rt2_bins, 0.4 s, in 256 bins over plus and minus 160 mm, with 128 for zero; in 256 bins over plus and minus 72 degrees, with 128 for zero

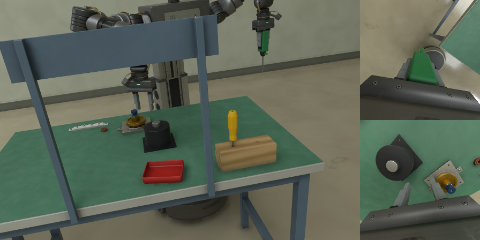R 492 -424 133, 0 0 -100, -75 -66 0, 49. L 396 317 254, 0 0 -100, 0 -100 0, 42. Base. Camera 1594 -835 575, -81 42 -41, 49 86 -10

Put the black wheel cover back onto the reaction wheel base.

0 162 130 126 128 128 206 141 128 128 128 128 128 128 185 128 128 128
